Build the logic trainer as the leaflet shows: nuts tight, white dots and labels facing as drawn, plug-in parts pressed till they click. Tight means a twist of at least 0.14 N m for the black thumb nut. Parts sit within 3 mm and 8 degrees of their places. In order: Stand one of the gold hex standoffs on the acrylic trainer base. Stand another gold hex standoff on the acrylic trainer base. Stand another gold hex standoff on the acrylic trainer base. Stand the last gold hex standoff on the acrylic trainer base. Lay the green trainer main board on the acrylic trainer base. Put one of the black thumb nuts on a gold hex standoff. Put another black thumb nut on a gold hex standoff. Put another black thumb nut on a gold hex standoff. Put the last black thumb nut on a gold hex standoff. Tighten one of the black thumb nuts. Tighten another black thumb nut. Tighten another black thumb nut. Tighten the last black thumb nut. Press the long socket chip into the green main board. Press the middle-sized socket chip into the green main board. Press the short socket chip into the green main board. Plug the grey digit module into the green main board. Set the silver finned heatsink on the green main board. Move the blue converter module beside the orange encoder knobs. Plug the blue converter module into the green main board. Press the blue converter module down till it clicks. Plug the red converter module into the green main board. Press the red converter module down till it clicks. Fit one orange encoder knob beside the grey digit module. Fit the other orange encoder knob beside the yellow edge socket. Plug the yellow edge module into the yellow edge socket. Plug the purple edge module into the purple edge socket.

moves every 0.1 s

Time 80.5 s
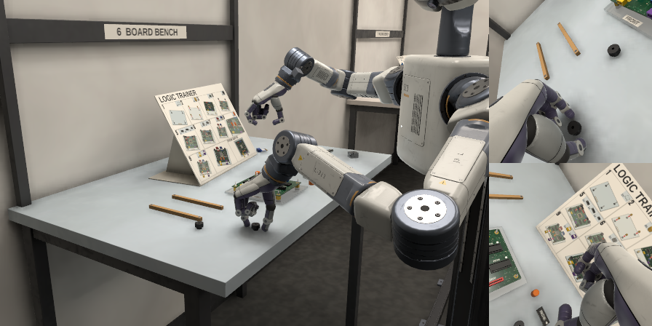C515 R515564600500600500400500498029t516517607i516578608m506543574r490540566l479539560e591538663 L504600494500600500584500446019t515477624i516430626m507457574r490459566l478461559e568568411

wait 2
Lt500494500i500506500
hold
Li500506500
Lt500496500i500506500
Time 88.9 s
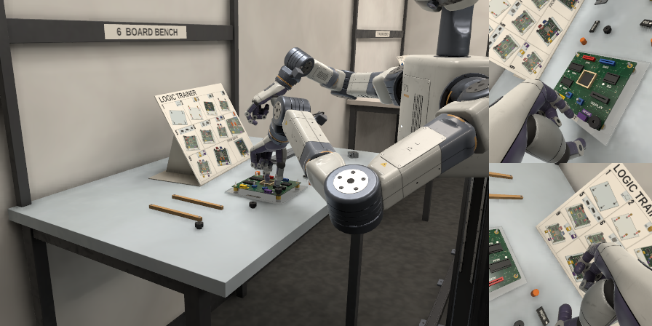C515 R515564600500600500400500498029t516517607i516578608m506543574r490540566l479539560e591538663 L515586535499600500546500411019t515477624i515429625m506457574r490460566l479461559e546566439

L464500469500501499500
L472512475
L484518486
L494515495
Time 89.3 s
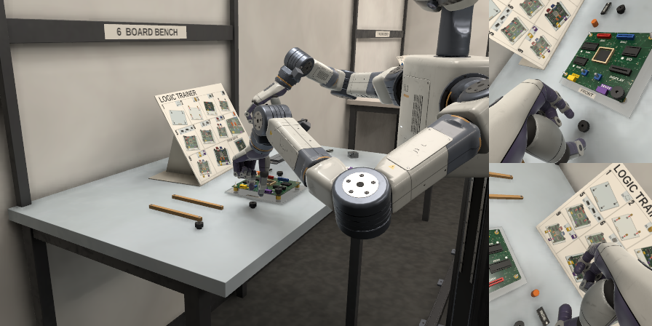C515 R515564600500600500400500498029t516517607i516578608m506543574r490540566l479539560e591538663 L505591527500600500545500411019t515477624i515429625m507457574r490460566l479461559e549565434

L498508498
hold
L500500500
hold
hold
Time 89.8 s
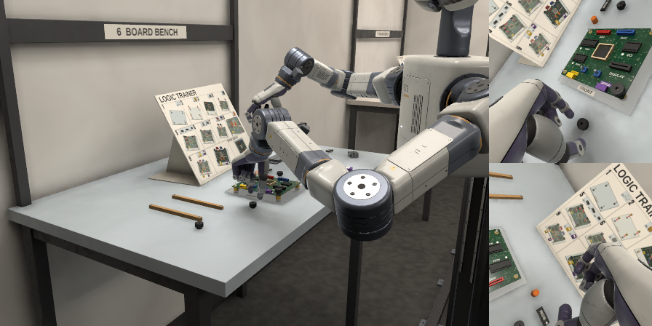C515 R515564600500600500400500498029t516517607i516578608m506543574r490540566l479539560e591538663 L505592526500600500546500411019t515477624i515429625m507457574r490460566l479461559e549566433

L498505504
L497510508
L497514509
L497514506
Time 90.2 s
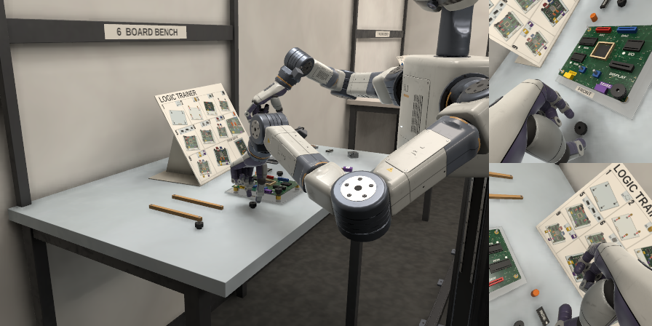C515 R515564600500600500400500498029t516517607i516578608m506543574r490540566l479539560e591538663 L504596529500600500546500411019t515477624i515429625m507457574r490460566l479461559e549568435

L498515503
L500514501
L500510500
hold
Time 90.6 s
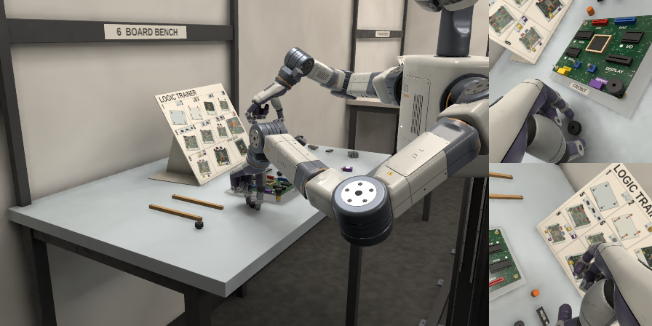C515 R515564600500600500400500498029t516517607i516578608m506543574r490540566l479539560e591538663 L503600530500600500546500411019t515477624i515429625m507457574r490460566l479461559e550570436

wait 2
Lt500496500i500505500
hold
Lt500496500i500505500
Lt499496500i500505500
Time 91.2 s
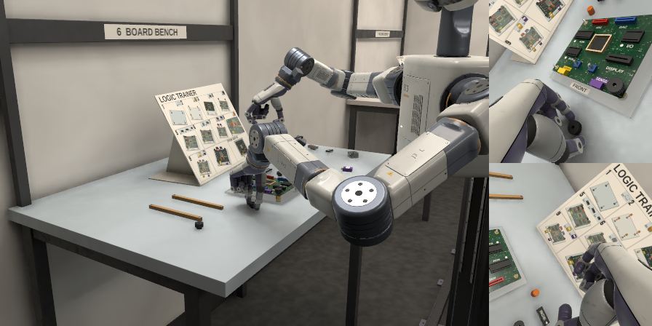C515 R515564600500600500400500498029t516517607i516578608m506543574r490540566l479539560e591538663 L503600530500600500546500411013t515473624i515434625m507457574r490460566l479461559e550570436

Li500505500
Lt500496500i501505500
Lt500496500i501506500
Lt500499500i500502500
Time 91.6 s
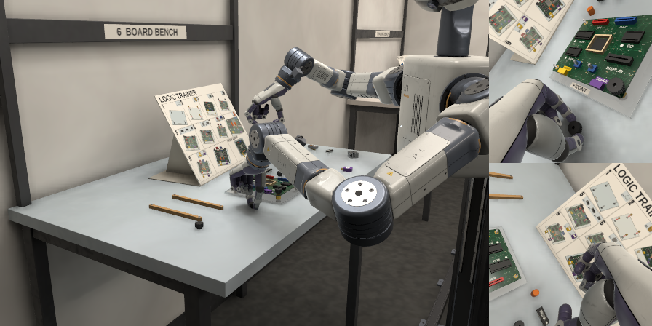C515 R515564600500600500400500498029t516517607i516578608m506543574r490540566l479539560e591538663 L503600530500600500546500411008t515470624i516438626m507456574r490460566l479461559e550570436

Lt501496499i501506498m500500499
Lt501491497i501510496m500500497r500500497l500500497
Lt501488496i501511496
Lm500500497r500500497
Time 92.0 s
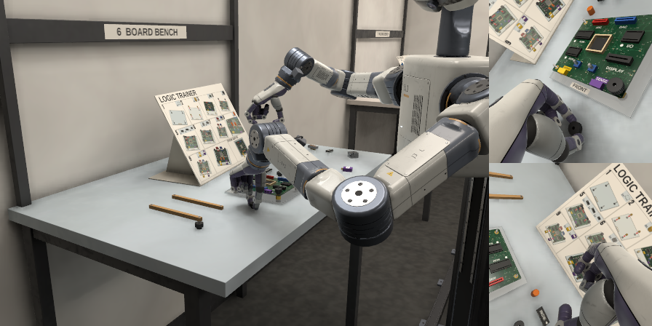C515 R515564600500600500400500498029t516517607i516578608m506543574r490540566l479539560e591538663 L503600530500600500546500411007t515470624i516440625m507456572r491460563l479461557e550570436

Lt501488497i502510497m500500497r500500497l501499498
Lm500500497l501499498
Li502511497m500500497r500500497l501499498
Lm500500497r499500497l500500498
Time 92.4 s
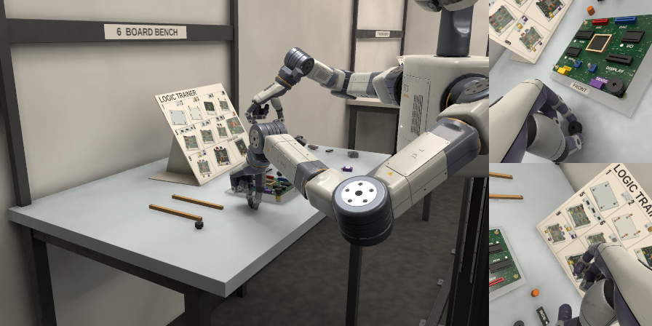C515 R515564600500600500400500498029t516517607i516578608m506543574r490540566l479539560e591538663 L503600530500600500546500411007t515469624i516440625m507456569r491460560l479460555e550570436

hold
L500498500t502489497m500500497r500499498l500500498
L500490500500501500500
L500480501500502500500m500500497r500499498l500499498
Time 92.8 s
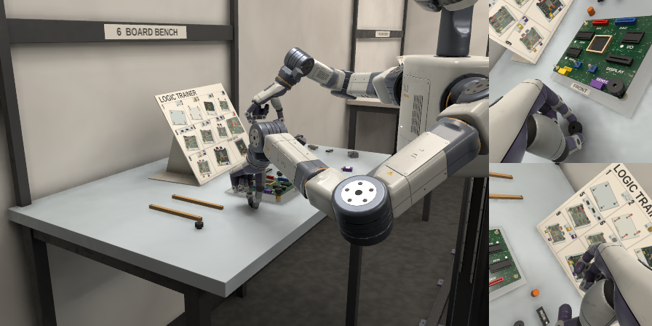C515 R515564600500600500400500498029t516517607i516578608m506543574r490540566l479539560e591538663 L504599529500600500545500411007t515469624i516440626m507456565r490459558l479460552e550570436

L498469507500507500500
L495463514500512500500
L490468526500516500500m500499499r499498499
L486478536500517500500
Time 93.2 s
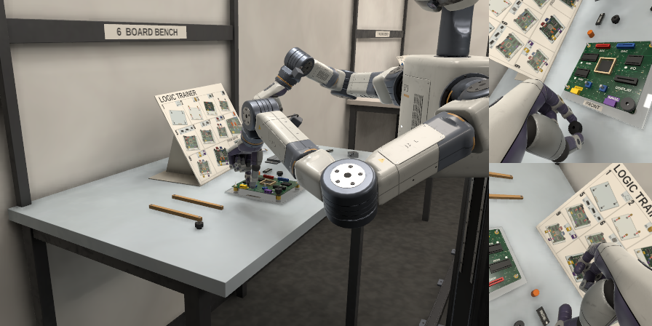C515 R515564600500600500400500498029t516517607i516578608m506543574r490540566l479539560e591538663 L501586535500600500532500405007t515469624i516440626m507456563r490458556l478459551e544563443

L485489542500518500500
L484497544500518500500
L485505542500517500500
L486511538500515500500
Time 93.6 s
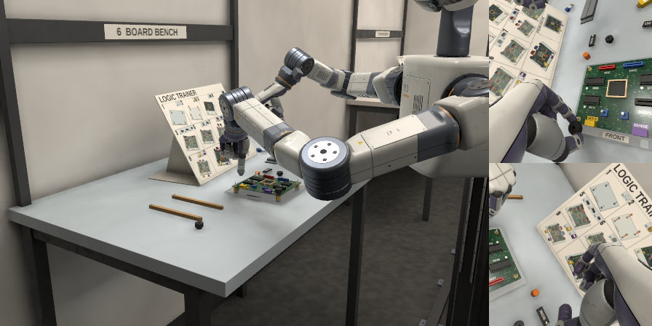C515 R515564600500600500400500498029t516517607i516578608m506543574r490540566l479539560e591538663 L495584552501600499507499400007t515469624i516440626m507455563r490457556l478459551e537557463

L490517526500511501500
L495519513501506501500
L498514503
hold
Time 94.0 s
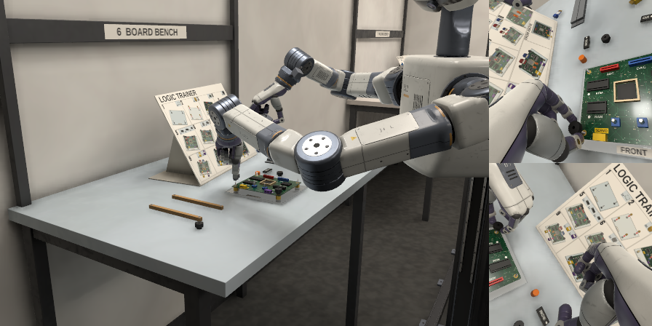C515 R515564600500600500400500498029t516517607i516578608m506543574r490540566l479539560e591538663 L492590559500600500496500400007t515469624i516440626m507455563r490457556l478459551e537558473

hold
hold
hold
L499501500499500500500
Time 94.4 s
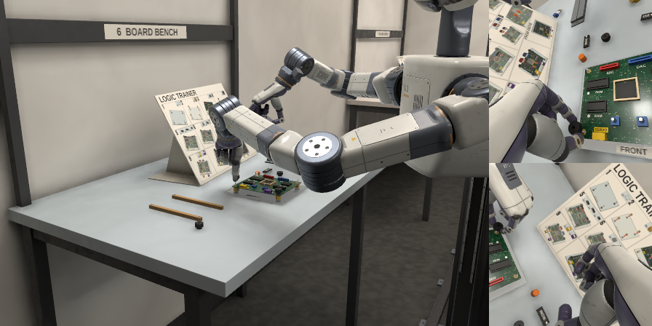C515 R515564600500600500400500498029t516517607i516578608m506543574r490540566l479539560e591538663 L492591559500600500496500400007t515469624i516440626m507455563r490457556l478459551e537558472

L499503500
L499505500
L500506500
L500506500
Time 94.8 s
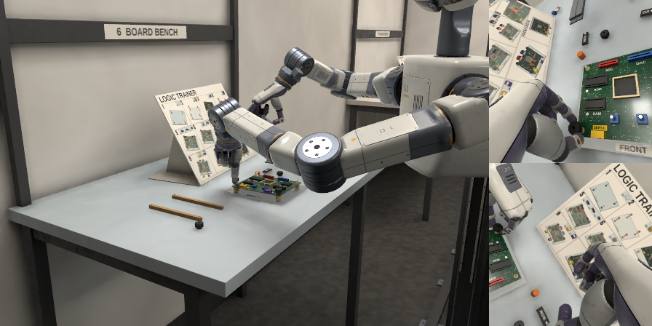C515 R515564600500600500400500498029t516517607i516578608m506543574r490540566l479539560e591538663 L492593559500600499496499400007t515469624i516440626m507455563r490457556l478459551e537558473

L500505500
L500505500
L501505501
L501504500
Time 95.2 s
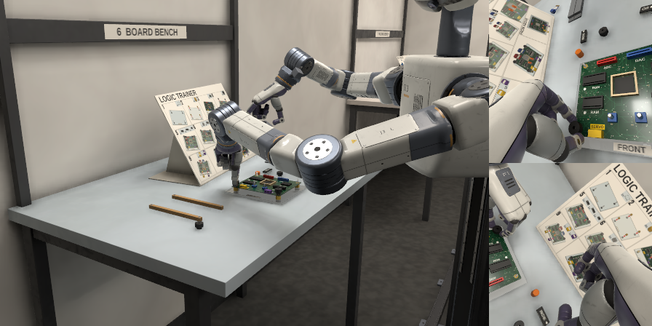C515 R515564600500600500400500498029t516517607i516578608m506543574r490540566l479539560e591538663 L492595559500600499496499400007t515470624i516440626m507455563r490457556l478459551e538559473

hold
L500501500
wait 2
Lt501494499i500505499
Lt501500500i500501500
Lt500502500i500498500
Lt500504500i500496500
Lt500506500i500491500m500500502r500501502l500501502
Lm500503504r501503503l501503503
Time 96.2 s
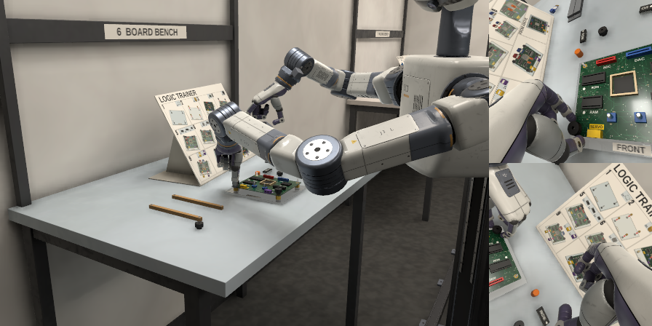C515 R515564600500600500400500498029t516517607i516578608m506543574r490540566l479539560e591538663 L492595559500600499496499400014t515474624i516436626m507455563r490458556l478459551e538560473

Lt500501500i499494500m500500505r500502506l501502505
Li499498499m499500506r500501504
Li499501500m499500506
Li500501500m500500505r500500502l500500502
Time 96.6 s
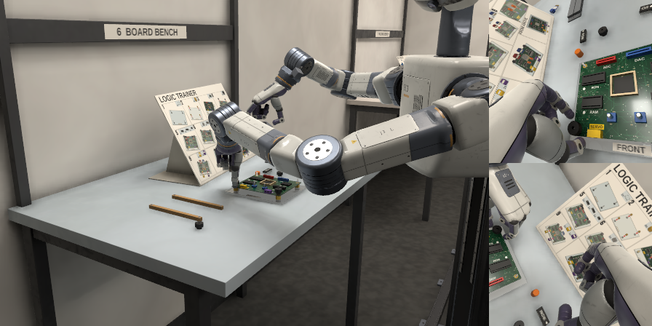C515 R515564600500600500400500498029t516517607i516578608m506543574r490540566l479539560e591538663 L492595559500600499496499400017t515475624i515430625m506456570r490460562l479461556e538560473

Lm500500503r500500502
Lm500500502r500500502l500500502
Lr500500502
Lm500500501r500500502l501500502
Rt500498503i499503505 Lr500500502
Rt502491512i498511514
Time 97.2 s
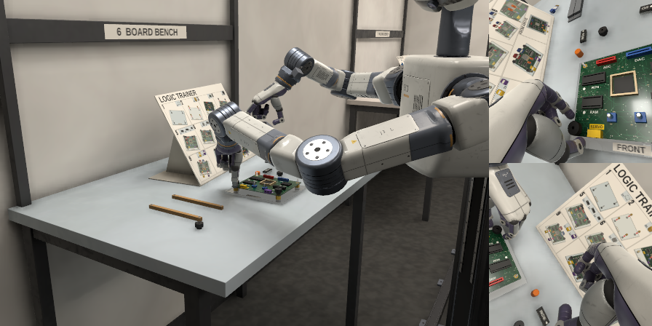C515 R515564600500600500400500498030t516516608i516579609m506543574r490540566l479539560e591538663 L492595559500600499496499400017t515475624i515431626m506457574r490460565l479461559e538560473

Rt500482516i499521515
Rt497476512i501522509
Rt499482504
Rt500490500i501505500
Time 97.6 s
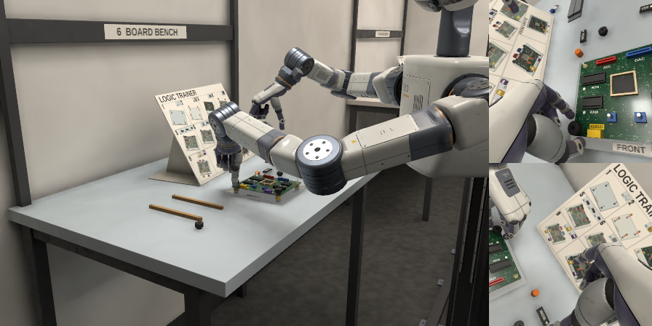C515 R515564600500600500400500498067t515492624i515605624m506543574r490540566l479539560e591538663 L492595559500600499496499400017t515475624i515431626m506457574r490460566l479461560e538560473

Rt500496499i500501500
hold
L500498500
L500489498500499500500e497492495
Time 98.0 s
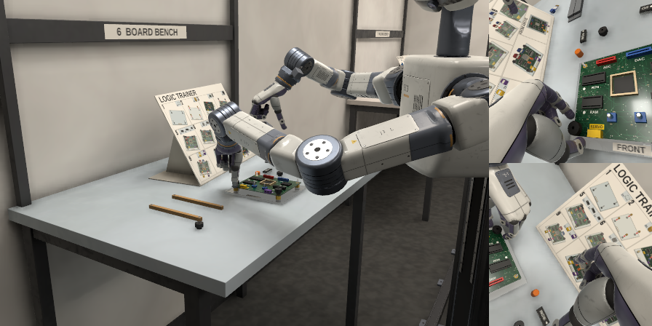C515 R515564600500600500400500498071t515488623i515606624m506543574r490540566l479539560e591538663 L492595559500600499496499400017t515475624i515431626m506457574r490460566l479461560e538559473

L501479493500497500500
L505473478500491500500
L509473462500485500500
L510478450500481500500
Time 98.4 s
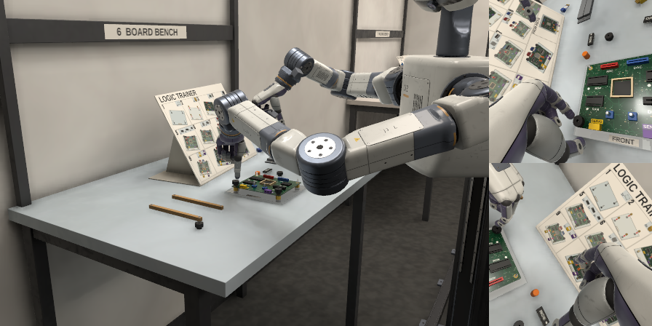C515 R515564600500600500400500498071t515488623i515606624m506543574r490540566l479539560e591538663 L494585551500600499508499400017t515475624i515431626m506457574r490460566l479461560e537557462

L511485449500480500500
L511488449500479499500
L511490452500480499500
L511491453500480499500
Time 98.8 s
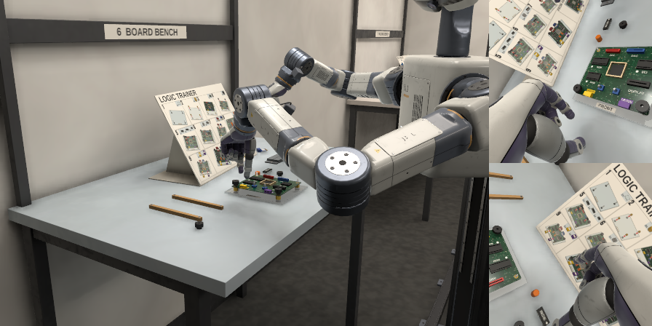C515 R515564600500600500400500497071t515488623i515606624m506543574r490540566l479539560e591538663 L498579531500600500536500407017t515475624i515431626m506457574r490460566l479461560e543559440

L510492454500480500500
L510492454500480500500
L510492455500480499500
L509491456499480499500e521492464
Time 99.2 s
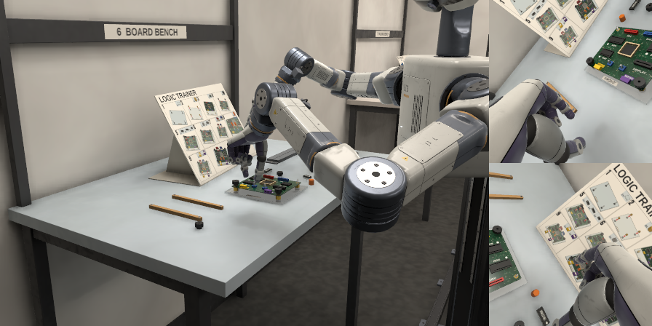C515 R515564600500600500400500497071t515488623i515606624m506543574r490540566l479539560e591538663 L503576512500600500561500421017t515475624i515431626m506457574r490460566l479461560e552558423

L509492456499480500500
L510492456499480500500
L510492455500480500500
L510492455500480500500
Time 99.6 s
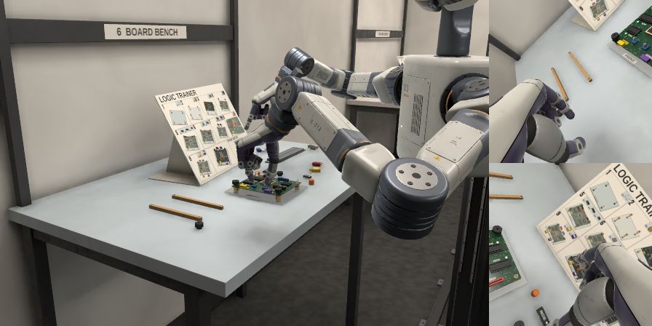C515 R515564600500600500400500498071t515488623i515606624m506543574r490540566l479539560e591538663 L507573494500600500581500442017t515475624i515431626m506457574r490460566l479461560e562555410

L510492454500479499500
L510491454500479499500
L510491452499480500500
L511491451499480500500
